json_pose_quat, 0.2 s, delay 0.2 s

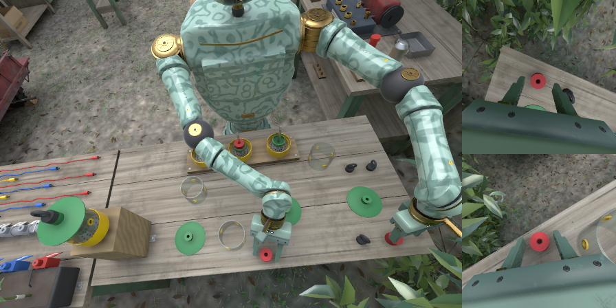R 699 -9 854, 60 -22 -77, -34 -94 0, 57. L 689 386 892, 25 5 -97, 17 -98 0, 56. Base. Camera 758 -33 1581, -51 -7 -86, 8 99 -12
{"right": {"position": [0.699, -0.009, 0.854], "rotation": [0.059, 0.926, -0.161, 0.336], "gripper": 0.057}, "left": {"position": [0.689, 0.386, 0.892], "rotation": [0.012, -0.988, -0.086, -0.130], "gripper": 0.056}, "base": [0.000, 0.000, 0.000]}

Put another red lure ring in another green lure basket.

{"right": {"position": [0.699, -0.009, 0.850], "gripper": 0.035}}
